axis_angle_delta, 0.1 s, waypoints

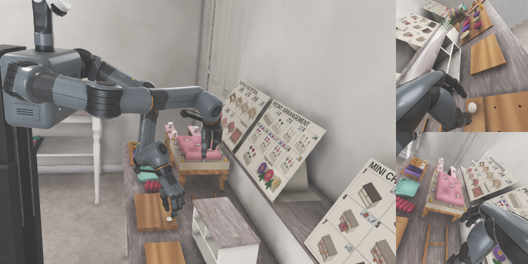R 652 12 276, -1 0 -100, 23 97 0, 76, tips 17 1 124, 28 93 125, 6 93 125, -13 40 66. L 542 -93 64, 7 7 -100, -72 69 0, 17, tips 16 -23 124, 26 -69 125, 6 -44 75, -13 -40 66. Base. Camera 677 -1238 759, -5 95 -32, 99 8 8

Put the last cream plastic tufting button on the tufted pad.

right position: -0.1 0.0 0.0; rotation: -0.52 0.18 -0.83 0.5; gripper: 7.6; thumb: 0.0 0.0 0.0; index: 0.0 0.0 0.0; middle: 0.0 0.0 0.0; ring: 0.0 0.0 -0.1
left position: -0.1 0.0 -1.3; gripper: 1.7; thumb: 0.0 0.0 0.0; index: 0.0 0.0 0.0; middle: 0.0 0.0 0.0; ring: 0.0 0.0 0.0
base: 0.0 0.0 0.0
